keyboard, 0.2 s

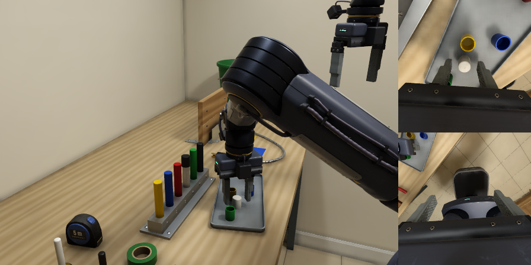R 351 138 729, 0 100 0, 89 0 45, 110. L 95 446 729, 0 100 0, 97 0 26, 48. Camera 480, 0 34 94, 100 1 0

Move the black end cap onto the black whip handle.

L> a3 r31 w1
